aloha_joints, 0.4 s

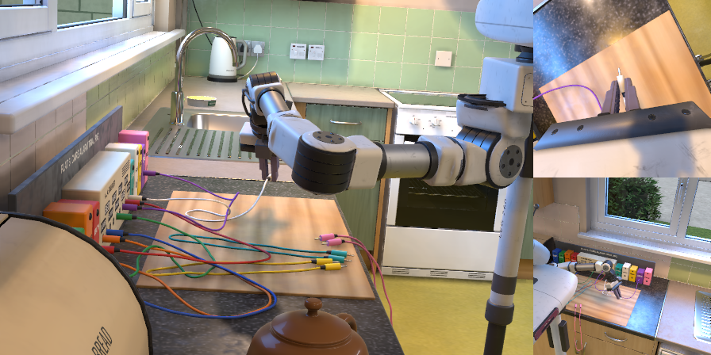R joints -33 89 78 113 74 76 26, 625 -277 82, -12 -45 -88, -96 28 -1, 10. Torso joints 631. Base. Camera 705 1407 456, -4 -97 -22, -100 3 7
[-0.572, 1.558, 1.357, 1.977, 1.296, 1.326, 0.452, 0.10, 0.631, 0.000, 0.000, 0.000]

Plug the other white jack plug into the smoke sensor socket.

[-0.629, 1.648, 1.403, 1.996, 1.520, 1.203, -0.165, 0.00, 0.630, 0.000, 0.000, 0.000]
